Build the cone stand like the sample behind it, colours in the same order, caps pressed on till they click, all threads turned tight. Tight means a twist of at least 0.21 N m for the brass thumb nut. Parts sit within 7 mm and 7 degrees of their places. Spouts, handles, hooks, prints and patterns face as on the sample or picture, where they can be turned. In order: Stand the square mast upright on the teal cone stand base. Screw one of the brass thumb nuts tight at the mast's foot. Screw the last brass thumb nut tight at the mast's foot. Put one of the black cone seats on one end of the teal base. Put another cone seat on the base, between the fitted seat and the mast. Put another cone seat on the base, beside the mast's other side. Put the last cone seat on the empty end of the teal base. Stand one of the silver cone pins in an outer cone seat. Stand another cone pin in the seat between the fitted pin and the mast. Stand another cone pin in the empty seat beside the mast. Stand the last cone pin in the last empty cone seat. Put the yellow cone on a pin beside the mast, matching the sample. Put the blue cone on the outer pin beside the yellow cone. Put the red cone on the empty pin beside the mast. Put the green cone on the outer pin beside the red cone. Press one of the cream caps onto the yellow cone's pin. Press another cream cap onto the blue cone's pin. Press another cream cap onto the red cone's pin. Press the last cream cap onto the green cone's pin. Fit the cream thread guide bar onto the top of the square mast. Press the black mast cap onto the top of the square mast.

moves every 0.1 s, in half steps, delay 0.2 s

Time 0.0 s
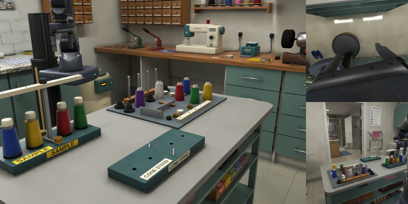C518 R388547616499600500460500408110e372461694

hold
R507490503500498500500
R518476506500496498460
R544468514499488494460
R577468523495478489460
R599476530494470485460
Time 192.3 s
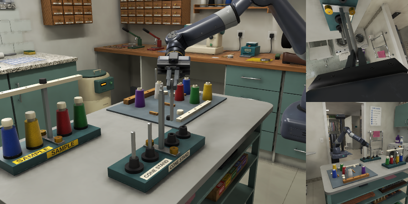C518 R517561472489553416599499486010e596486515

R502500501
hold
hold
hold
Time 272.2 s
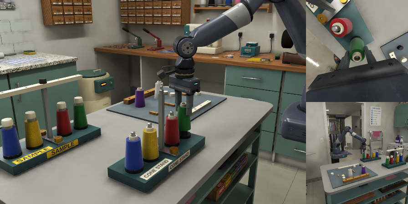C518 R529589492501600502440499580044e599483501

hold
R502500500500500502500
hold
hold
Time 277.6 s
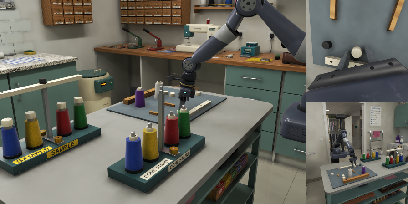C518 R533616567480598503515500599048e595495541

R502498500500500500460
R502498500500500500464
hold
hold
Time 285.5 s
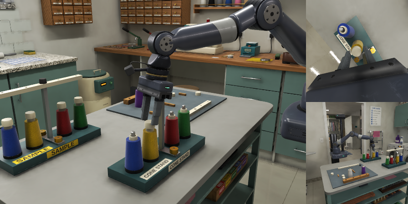C518 R499580451484598489441499581042e587503484

R482470539499504502500
R476468557499506502500
R468472581499506502500
R463480599497508503500
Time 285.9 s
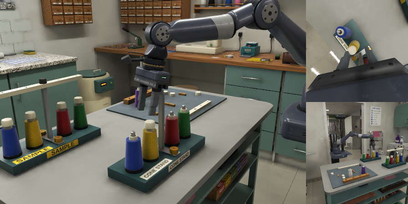C518 R496574457483598489442499581048e586503487

R462488611497510505500
R467492612497510507500
R469496616497512507500
R472496619497514505500
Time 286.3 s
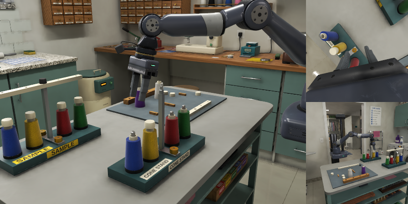C518 R487569480479597488448500585048e583504500

R474498619497514505500
R479498620497514507500
R486498618497514507500
R491498619497514507500
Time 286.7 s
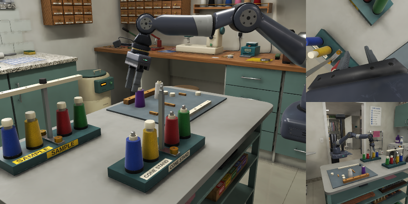C518 R481569503475596488456500590048e581507510

R495496620498514509500
R501496621498516509500
R509496619497516507500
R513498620497516507500
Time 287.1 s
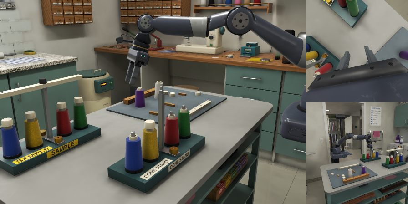C518 R478569530468594489466500594048e581509523

R519498617500516508500
R526498619500516508500
R531494616500516508500
R535496615500516508500
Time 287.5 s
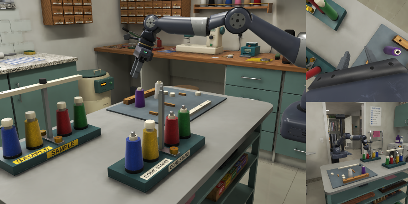C518 R481569556462592491477500597048e584509535

R541496614500516508500
R547498612499514506500
R552496609499514506500
R558498608500514508500
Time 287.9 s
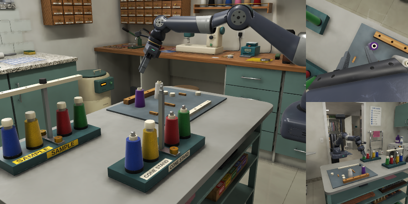C518 R488568582456590496489499599048e590507546

R562496607500514508500
R563498602499514506500
R567502602501512506500
R570508599501512506500
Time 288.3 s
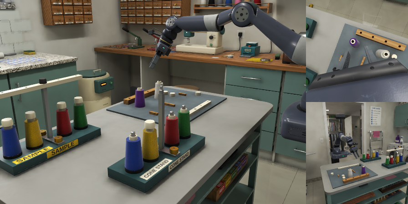C518 R501568606451587500500500600048e597505556

R571520594501512504500
R569536587499510504500
R564562573501508504500
R554582555501508504500
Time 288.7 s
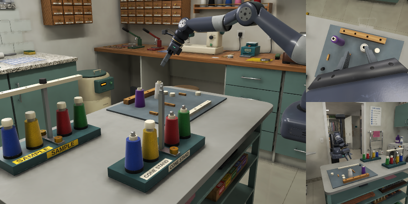C518 R515570627448585505509500600048e605505566

R536600533
R518606514
R504592501
R504574499
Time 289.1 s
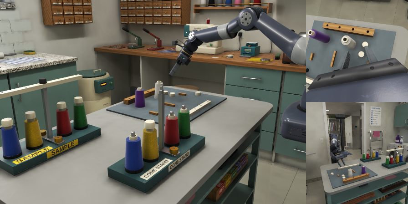C518 R527588640446584507514501599048e609511574

R502552500
R502534500
R501514498
R501502498
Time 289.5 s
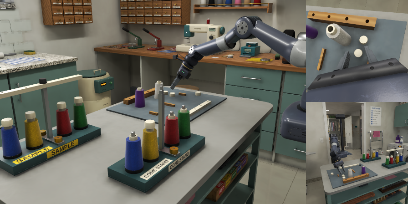C518 R528605641446584507514500599048e608520577

hold
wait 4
R501498498
R501498496
hold
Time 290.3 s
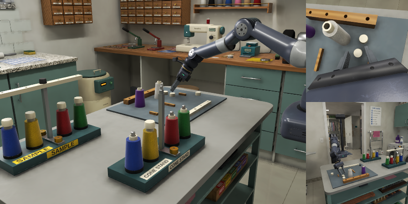C518 R527607640446584508514500599048e607521577

hold
hold
R500508500
R500518500
R501526498
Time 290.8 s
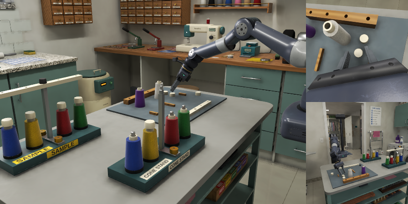C518 R527608640446584508514500599048e607520577

R501528498
R502522500
R502514500
R502504500
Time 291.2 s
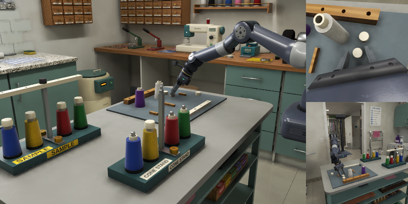C518 R527614640446584507514500599048e606524577

hold
hold
R502498500500502502460
R502498500500502502460
R502498500500500500460
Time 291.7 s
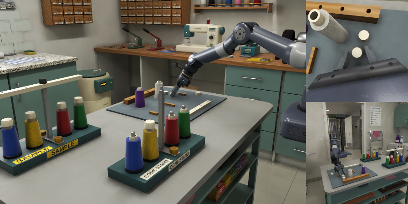C518 R527615640446584508514500599048e606525578

R501498498500500500464
R501498498500500500500
hold
hold
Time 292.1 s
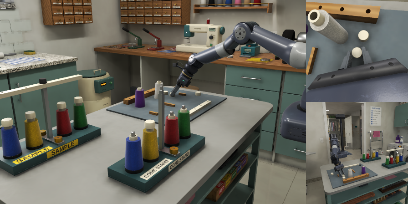C518 R527615640445583508515500599030e606525578

hold
R502486500
R501472498
R499450496
R494430491
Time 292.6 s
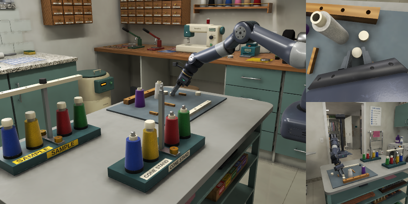C518 R527613640445583508515500599030e606524578

R484412475500496500500
R471406453500494500500
R458418432500492500500
R450438415500490500500
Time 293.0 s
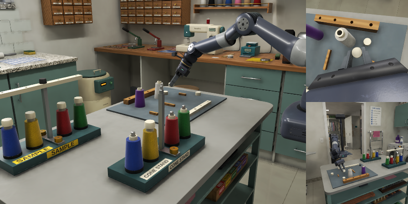C518 R525597636445583507513500599030e607515574

R446458402500490500500
R447470395500490500500
R448480393500488500500
R448484389500486500500
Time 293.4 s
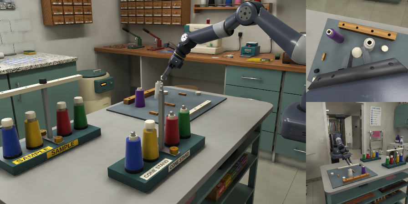C518 R513585617445583504506500600030e604504564

R450486390500488500500
R454486390498488500500
R458484389498486500500
R459484384500484500500
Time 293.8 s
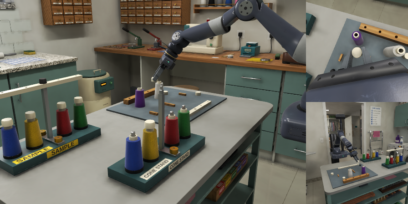C518 R501582593445584499497500600030e599499552

R463486383500484500500
R465486385500486502500
R469484382499486502500
R473484383498484500500
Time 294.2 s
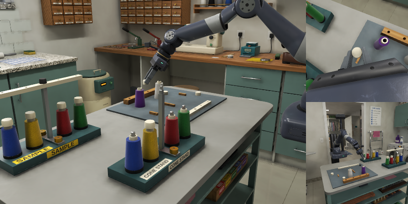C518 R491579564445583492485499599030e594495539

R475484383500484500500
R478484380500484500500
R483484381500484500500
R487484382500484500500
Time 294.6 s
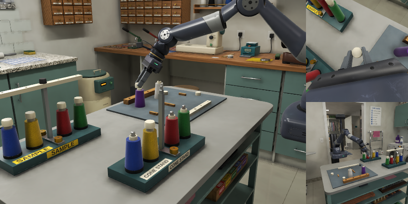C518 R484576538447583485473500596030e591494527

R491484381498484500500
R493484381498486500500
R497484380500486500500
R501486379500486500500
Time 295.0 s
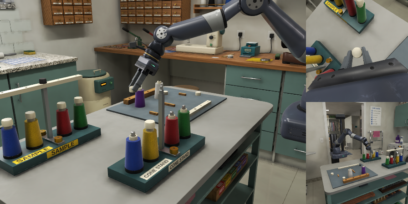C518 R481573515449583480463500593030e590493519

R503484378498486500500
R505484380498486500500
R509486379500486500500
R511486378500488502500
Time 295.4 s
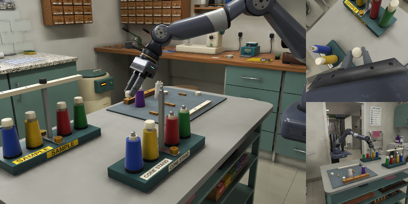C518 R481570488451583474454500589030e589493508

R513486380500490502500
R515486379500490500500
R517492385498490500500
R519500389498490500500
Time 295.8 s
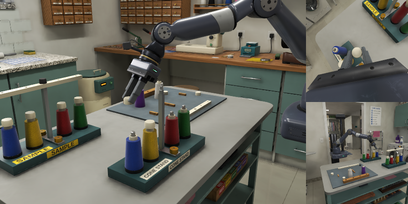C518 R482568461453583471446499584030e590495496

R520510407
R518520428500496500500
R514526456
R509524484
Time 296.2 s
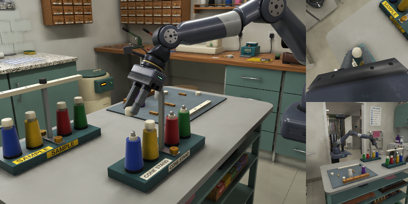C518 R486570437455583468441500581030e590499484

R505520497
R502516500
hold
hold
